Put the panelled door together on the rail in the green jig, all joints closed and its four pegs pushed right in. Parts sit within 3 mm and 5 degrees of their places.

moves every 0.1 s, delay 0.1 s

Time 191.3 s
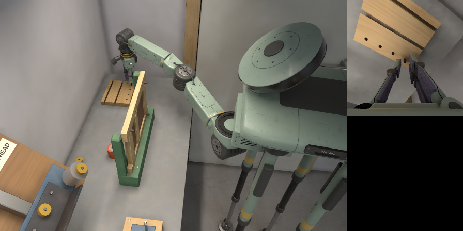C546 R447751562500600500460500592020e518707508

R500513500
R500510500
R500506500
hold
hold
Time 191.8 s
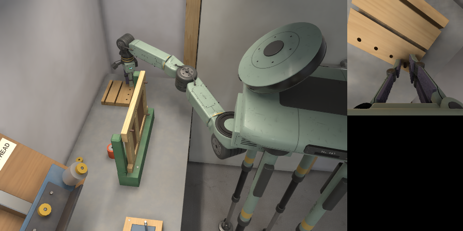C546 R447756562500600500461500592020e519709509

R500500500501500500480
hold
R500500500500500500500
hold
hold
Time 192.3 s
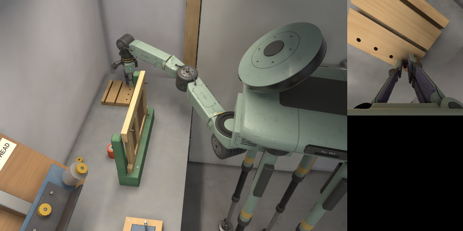C546 R447757562500600500460500592009e520709510

hold
hold
hold
hold
hold
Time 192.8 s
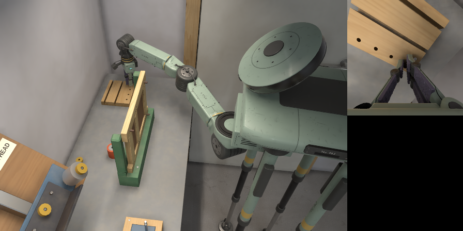C546 R447757562500600500460500592007e519709510

R500491500
R500484500
R501484499500500501500
R504489499500500502500
R511492499500499505500
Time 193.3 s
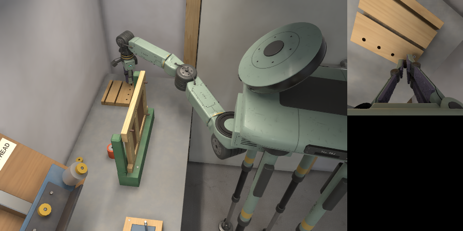C546 R447752562499600500460499592007e519706509

R517493497501499510500
R525492495501500515500
R528491492501500518500
R527490490501499519500
R523490489501499519500
